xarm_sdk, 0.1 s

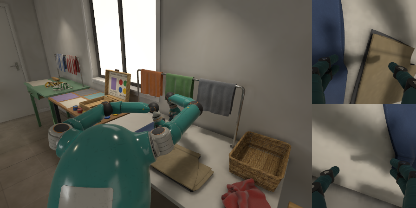R 613 -354 72, -2 -32 -95, 47 84 -29, 103, tips 0 -59 146, 12 60 147, -12 61 148. L 386 -255 69, -13 -35 -93, -36 -86 38, 101, tips 0 59 146, 12 -59 147, -12 -59 147. Base. Camera -564 -257 695, 93 6 -36, 7 -100 0
right.set_servo_cartesian([613.1, -354.3, 71.5, -163.0, 7.3, 153.1])
right.set_gripper_position(694)
right.move_thumb(0.0, -59.3, 146.3)
right.move_index(11.5, 60.0, 147.3)
right.move_middle(-11.5, 61.5, 147.6)
left.set_servo_cartesian([385.7, -255.1, 68.8, 158.0, -0.6, -22.3])
left.set_gripper_position(679)
left.move_thumb(0.0, 59.0, 146.5)
left.move_index(11.5, -59.0, 147.3)
left.move_middle(-11.5, -58.6, 147.5)
base.move(0.0, 0.0, 0.0)

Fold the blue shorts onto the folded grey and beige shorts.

right.set_servo_cartesian([607.4, -351.9, 84.4, -165.0, 7.3, 155.8])
right.set_gripper_position(690)
right.move_thumb(0.0, -60.2, 145.3)
right.move_index(11.5, 59.1, 146.4)
right.move_middle(-11.5, 59.5, 146.6)
left.set_servo_cartesian([392.4, -249.5, 80.6, 160.6, -0.3, -19.3])
left.set_gripper_position(632)
left.move_thumb(0.0, 51.0, 147.5)
left.move_index(11.5, -52.0, 148.3)
left.move_middle(-11.5, -51.6, 148.5)
